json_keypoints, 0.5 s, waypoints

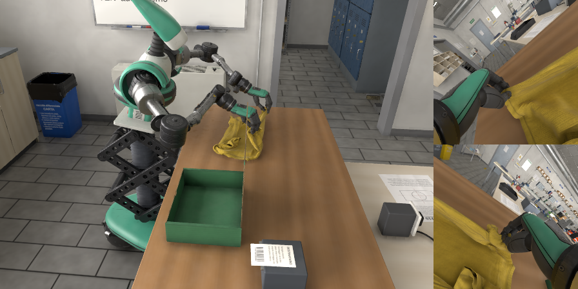R 516 -155 896, 31 -4 -95, 94 -13 31, 0, tips 18 52 119, 21 61 127, 4 53 124, -13 49 122, -28 51 109. L 580 127 861, 33 -4 -94, -93 14 -34, 0, tips 20 -49 121, 23 -60 127, 4 -52 124, -13 -48 122, -28 -50 110. Base. Camera 484 -1538 1597, -8 87 -49, 100 9 1
{"right": {"points": [479.5, -149.6, 1010.5, 506.8, -153.6, 893.3, 525.7, -156.1, 899.5], "thumb": [18.2, 52.3, 119.1], "index": [21.3, 60.9, 127.1], "middle": [4.1, 52.7, 124.2], "ring": [-12.9, 49.2, 122.0], "little": [-28.0, 51.4, 108.7]}, "left": {"points": [539.7, 132.1, 974.5, 570.4, 128.6, 858.1, 589.1, 125.9, 864.8], "thumb": [19.8, -48.6, 120.9], "index": [22.6, -60.3, 127.4], "middle": [4.4, -52.2, 124.4], "ring": [-12.9, -48.2, 121.9], "little": [-27.9, -49.7, 109.6]}, "base": [0.0, 0.0, 0.000]}

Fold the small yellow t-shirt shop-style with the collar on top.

{"right": {"points": [444.4, -144.4, 985.1, 477.9, -149.4, 869.5, 496.4, -152.1, 876.7], "thumb": [21.2, 78.2, 101.7], "index": [19.6, 30.8, 113.1], "middle": [4.3, 44.0, 119.6], "ring": [-12.8, 49.9, 122.0]}, "left": {"points": [519.9, 134.2, 963.1, 559.3, 129.6, 849.4, 577.4, 126.9, 857.6], "thumb": [21.3, -78.5, 101.5], "index": [19.1, -29.9, 112.8], "middle": [4.9, -43.1, 119.4], "ring": [-12.9, -48.1, 121.9], "little": [-27.8, -49.7, 109.6]}}
